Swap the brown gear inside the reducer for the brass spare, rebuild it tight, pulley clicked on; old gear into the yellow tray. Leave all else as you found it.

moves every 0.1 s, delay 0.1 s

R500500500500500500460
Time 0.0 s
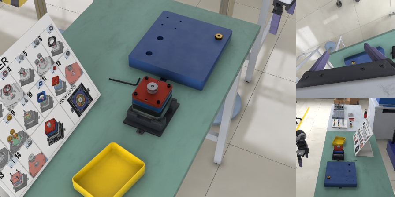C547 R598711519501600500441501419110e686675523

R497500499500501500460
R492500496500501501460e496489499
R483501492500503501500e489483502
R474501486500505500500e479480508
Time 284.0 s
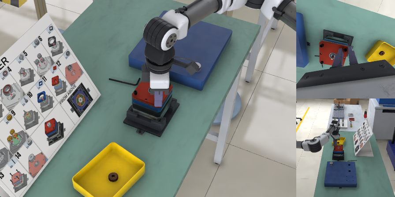C547 R507731458500600500511500401017e574679518

R500500500500443501500e498508500
R500500500501443500500
R500500500501443500500e498505499
R500500500500443500500
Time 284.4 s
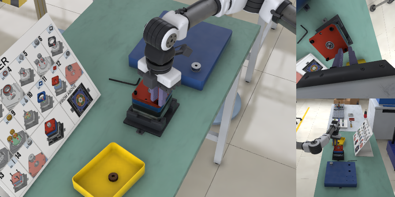C547 R506731457500600500586500448017e573684518

R500500501500443501500e500505501
R500500500500443501500
R500500500500443501500e499505500
R500501500500443500500
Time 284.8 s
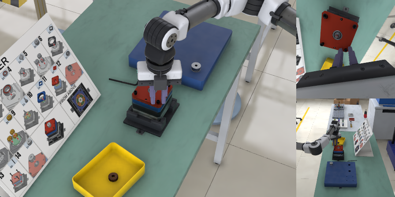C547 R507731457500600500599500517017e573686519

R500500500500443500500e500503500
R500500500500442500500
R500500500500442501500
R500500500500443501500e499505500
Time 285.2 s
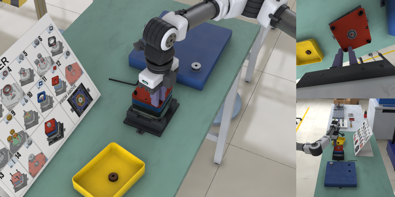C547 R507731458501600500554500584017e572688518

R500500500500443501500
R500500500500443501500e500501500
R500501500500445500482
R500500500501458500500
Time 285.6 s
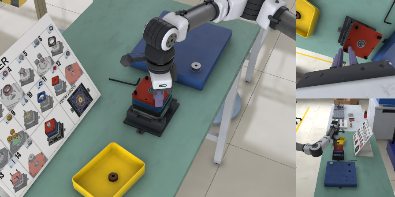C547 R506732458500600500467500595017e572691518

R500499500500477500500
R500500500500510500500e501498501
R500500500500539500500
R500500500500554500500e500495500
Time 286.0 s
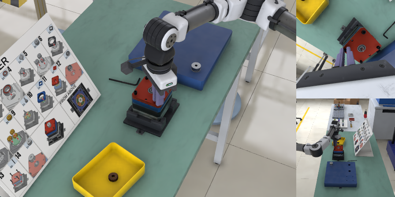C547 R506731457500600500473500596008e572690518

R500500500500557500500
R500500500500557500500e502494501
R500500500500557499500
R500500500499557499500e501494500
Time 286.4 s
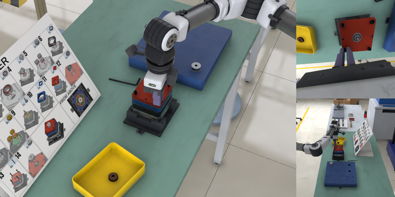C547 R506731458500600500551500586008e572689518

R500500500500557500500
R500500500500557500500e502493501
R500500500500557500500
R500500500500557500500e502494501
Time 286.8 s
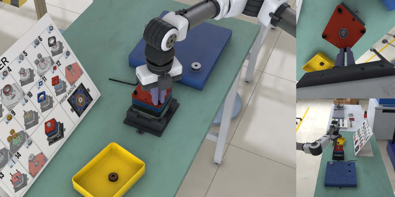C547 R507731458500600500598500521008e573686519

R500500500500557500500
R500500500500557500500e501494500
R500500500499557500500e502491500
R500500500499557499500
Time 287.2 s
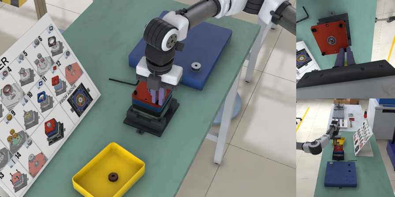C547 R507732458500600500582500443008e573683519

R500500500500557499500
R500500500500558499500e501491499
R500500500500558500500
R500500500500557500500e502491500
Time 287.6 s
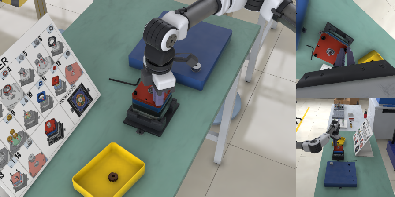C547 R507732458500600500515500401007e574680518

R500500500499557500500
R500500500499558500500e502490499
R500500500500558499500
R500500500500558499500e502488498
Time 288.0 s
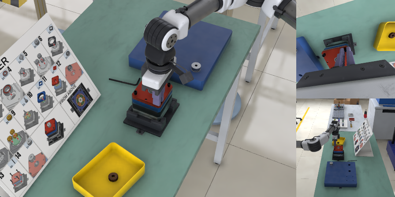C547 R507732458500600500438500421008e574677518

R499500500500558500500
R500500500500558500500e503488499
R500500499499557500500
R500499499499557500500e503487498
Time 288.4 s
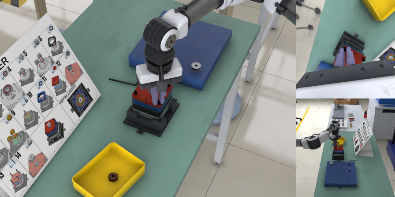C547 R507732458501600500402501482008e575673517

R499499500500555500510
R500499500500543500500
R500499500500528500500e502492498
R500500500500514500500
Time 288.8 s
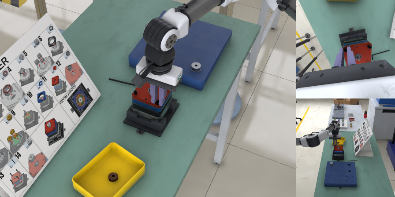C547 R507732457500600500412500547017e576669517

hold
R500500500
hold
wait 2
R500499500500494500500
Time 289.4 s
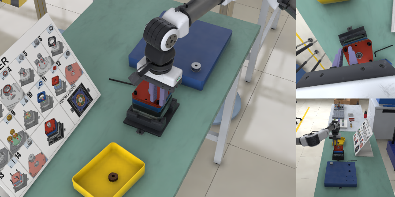C547 R507732458500600500416500554017e576668516

R500498500500485500500
R500497500500471500500
R500495500500459500500e499506502
R500493500500451500500e499507502
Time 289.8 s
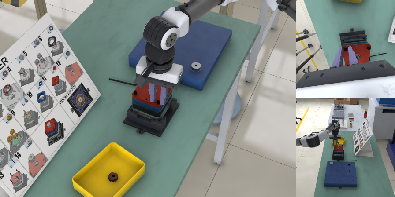C547 R507730457500600500402500519017e576670517

R500491500500447501500e498507501
R500492500500445500500e498508501
R499493501501444500500e498508501
R498495501501444501500e496510500
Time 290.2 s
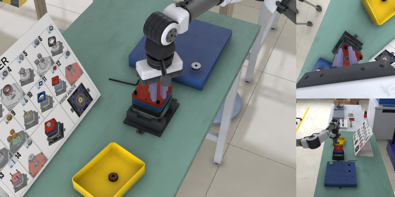C547 R506727458500600500417500445017e575673517

R496496502500445501500e497511501
R494498503500445500500e495511499
R492500504500445500500e495509498
R490501505501445500500e494509497
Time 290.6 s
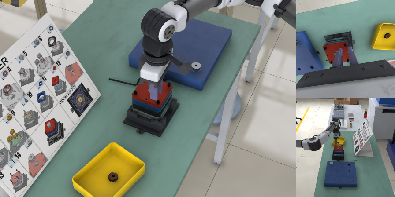C547 R505726458500600500471500404017e574676517

R488500507500445500500e493509496
R486500507500445500500e494508496
R485500508500445501500e493507495
R485500508500444501500e495507496
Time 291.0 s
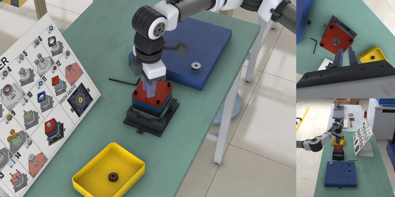C547 R499726461501600500547499412017e571680516

R487500507500444501500e495506496
R489501506501445501500e494505495
R490500505501445501500e494504495
R491501504500445501500e495505496
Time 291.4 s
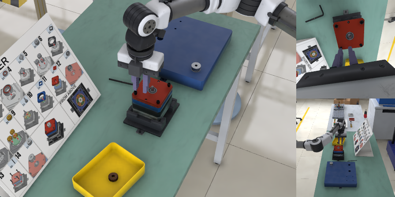C547 R494726464500600500596500472017e569683514

R493502503500444501500e496504497
R495504503500444501500e497504498
R496505502500445501500e498505499
R498506502500445501500e500506501
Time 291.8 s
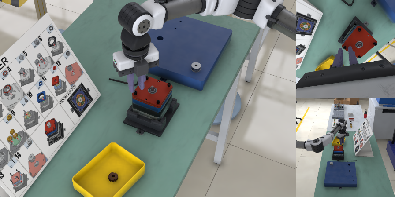C547 R491727465500600499582500557017e567685513

R499506501501445501500e499506500
R500506500501445501500e499506500
R500505499500445500500e498505499
R500504500500447500500e501504501
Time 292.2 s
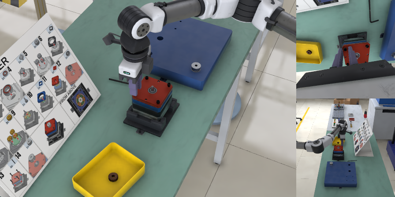C547 R491730465500600500517500599017e567688513

R500503501500452500500e501504501
R500502500500465500500
R500500500500478500482
R500501500500489501500
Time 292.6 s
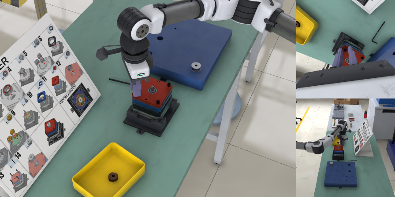C547 R491730465500600500465500594017e567689513

hold
R500500500
hold
hold
hold
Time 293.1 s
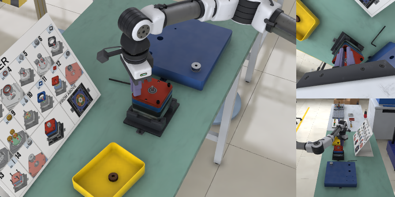C547 R491730465500600500462500592008e567689513

hold
R500500501500522499500e499497499
R500500501500545499500
R500500501500556500500e500496500
R500500501500557500500
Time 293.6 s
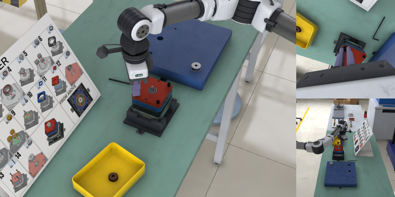C547 R491730465500600500501500600008e567689513

R500500501500557499500e499496499
R500500501500557499500
R500500501501557499500e501496500
R500500502501557499500
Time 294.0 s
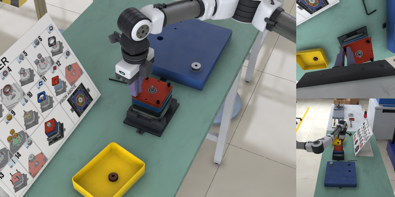C547 R491730465500600499573501569008e567688513

R500500502500557499500e502496501
R500500502500558499500
R500500502501558499500
R501500502501557499500e502495501
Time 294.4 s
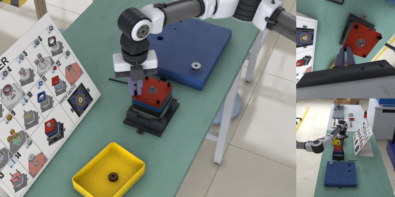C547 R491730465500600499600500505008e567687513

R501500502500557499500
R501500502500557499500e502495501
R501500502500558499500
R501500502500558499500e502495501
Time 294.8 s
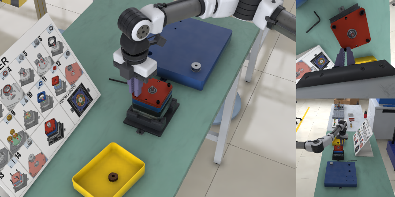C547 R491731465499600499573500431008e567686513

R501500501500557498500
R502500501500557498500e500494499
R502500501500557499500
R502500501500557499500e501494500
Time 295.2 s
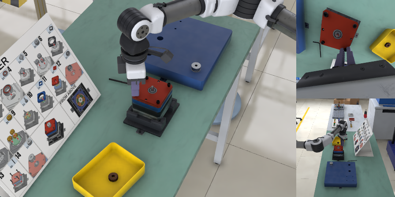C547 R490731465500600500500500400008e568684513

R502500501500557499500
R501500500500557499500e500495499
R501500500500557499500
R501500500500557499500e501493499
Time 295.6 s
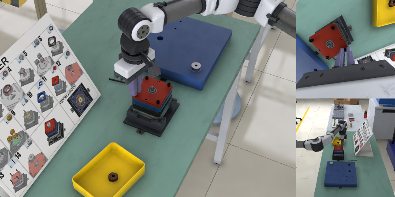C547 R491731465499600500428499431008e568682513

R501500500500557499500
R501500500500557499500e501492499
R501500500500556500500
R501500500500554500510e502492500
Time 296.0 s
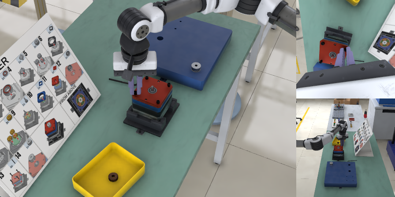C547 R491731466500600500400500506007e568680513

R500500500499542500509
R500500500500527500500
R500500500500513500500
hold
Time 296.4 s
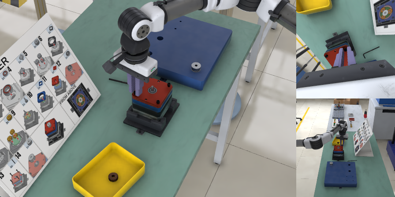C547 R491731466500600500423500563017e569677513

hold
hold
hold
R500500500500477500500
R500500500500455500500e499504500
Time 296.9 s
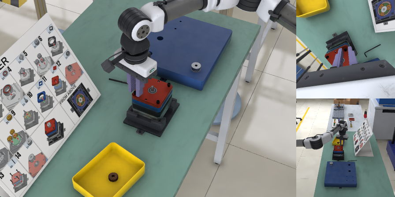C547 R491731466500600500424500564016e569678513

R500500500500444500500
R500500500500443500500e499505500
R500500499500443501500
R500500500500443501500e498505500
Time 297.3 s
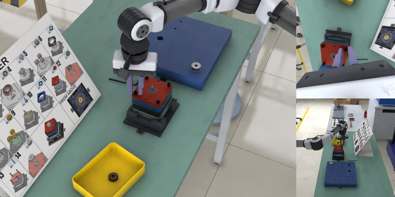C547 R491731466500600500401500489016e568681513

R500500500501443500500
R500500500501443500500e498504499
R500501500500443500500
R500500501500443501500e500504501
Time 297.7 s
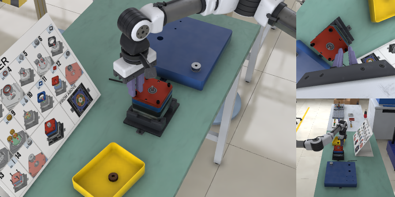C547 R491731465500600500440500420016e568683513

R500500500500444501500
R500500500500444500500e500502500
R500500500500443500500
R500500500500443500500
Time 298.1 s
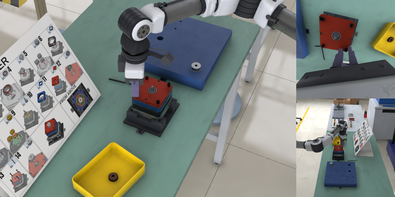C547 R491731466500600500517500401016e568684513

R500500500500443501500e499503500
R500500500501443501500
R501500500501443501500e501501501
R500500499500443500500
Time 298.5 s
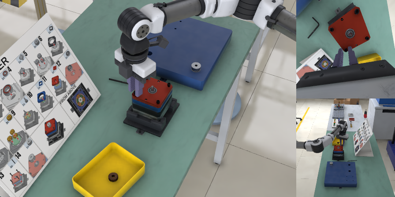C547 R491730465500600500583500445016e567686513

R500500501500443500500e498503499
R500501500500443500500
R500500500500443501500e501501501
R500500500500443501500
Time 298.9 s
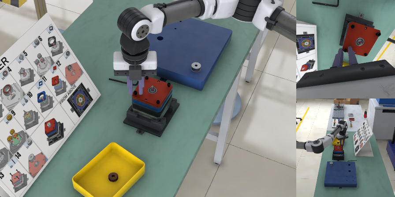C547 R491731465500600500597500523016e567688513

R500499501500443501500e501500501
R500500500500443500500
R500500500501443500500
R500501499500443501500e500501500
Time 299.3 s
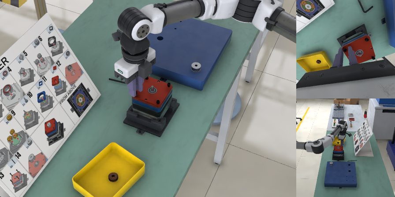C547 R491730466500600500559500581016e567688513

R500501500500443501500
R500500501500446501483
R500499500500458500500e500501500
R500500500500477500500
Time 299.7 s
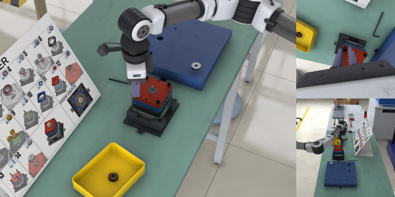C547 R491731465500600500474500597016e567689513

R500500500500510500500
R500501500500539500500e500499500
R500501501500554499500
R500501501500557499500e499497499
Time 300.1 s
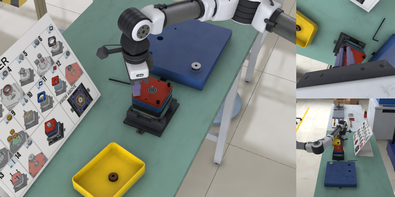C547 R491730465500600500488500599008e567689513

R500501501500558499500
R500501501500558500500e501497501
R500501501500557500500
R500501502500557499500e500497500
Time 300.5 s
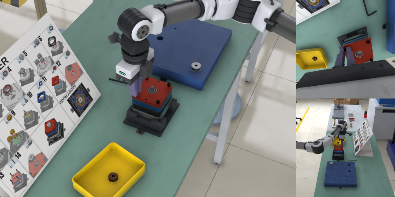C547 R491730465500600500564500577008e567688513

R500501502500558499500
R500501502500558499500e502495501
R500501502500558499500
R501501502500558499500
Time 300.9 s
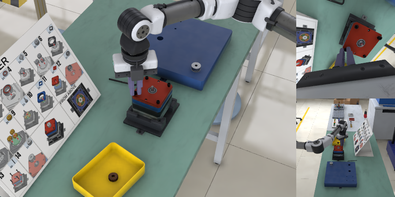C547 R491731465500600499600500496008e567686513

R501501502501557499500e502497501
R501501502501557499500
R501501502500558499500e500496500
R501501502500558499500
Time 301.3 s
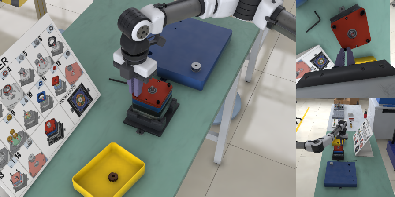C547 R491731465499600500573500432008e567686513

R502501502500557499500e502494501
R502501501500557498500
R502501501499558498500e501495500
R502500501499558498500
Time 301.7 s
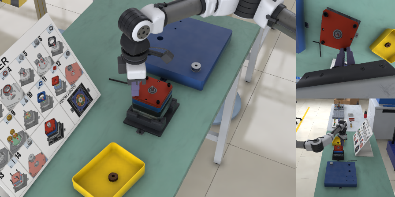C547 R490731465499600500500500400008e568684513

R502500501500557499500e501495500
R502500501500557499500
R501500500500557499500e502493500
R501500500499558499500
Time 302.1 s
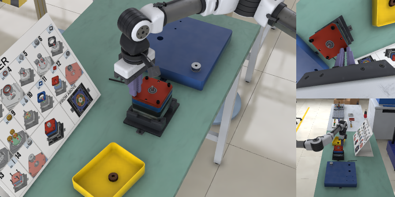C547 R491731465499600500427500432008e568682513

R501500500500558499500
R501500500500557499500e502494500
R501500500500557500500
R501500500500554500510e502492500
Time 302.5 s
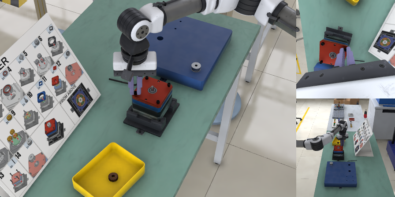C547 R491731466500600500400500507008e568680513

R500500500500542500509
R500500500500527500500
R500500500500513500500
hold
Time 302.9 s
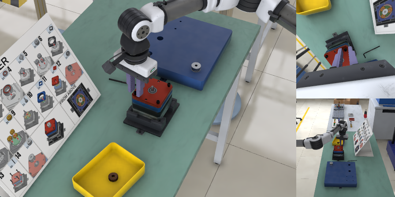C547 R491731466500600500422500563017e569678513

R500500500500501500500
hold
hold
hold
R500500500500477500500e500501500
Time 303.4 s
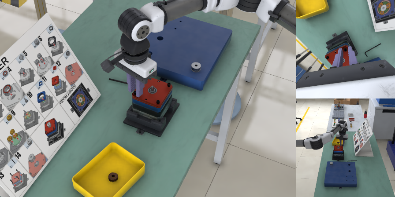C547 R491731466500600500425500566017e569678513

R500500500500454500500
R500500500500443500500e498507500
R500500499500443500500
R500500500500443501500e498505500
